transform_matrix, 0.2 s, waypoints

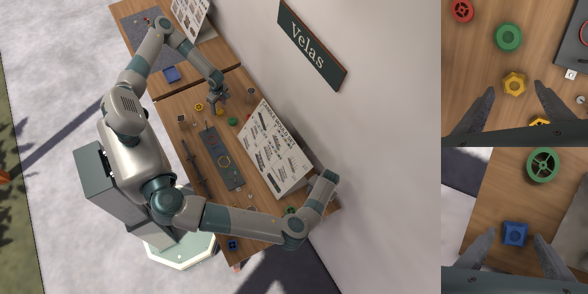R 701 -364 882, 0 0 -100, -24 97 0, 74. L 509 321 906, 0 0 -100, -91 -42 0, 77. Base. Camera 166 -588 2335, 15 43 -89, 90 -44 -6
right matrix: -0.970 -0.243 0.003 0.701 -0.243 0.970 0.000 -0.364 -0.003 -0.001 -1.000 0.882; gripper: 0.074
left matrix: 0.425 -0.905 0.001 0.509 -0.905 -0.425 -0.003 0.321 0.003 0.000 -1.000 0.906; gripper: 0.077
base: 0.000 0.000 0.000

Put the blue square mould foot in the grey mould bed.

right matrix: -0.970 -0.244 0.006 0.701 -0.244 0.970 0.000 -0.364 -0.006 -0.001 -1.000 0.871
left matrix: 0.425 -0.905 0.001 0.509 -0.905 -0.425 -0.003 0.322 0.004 0.001 -1.000 0.906
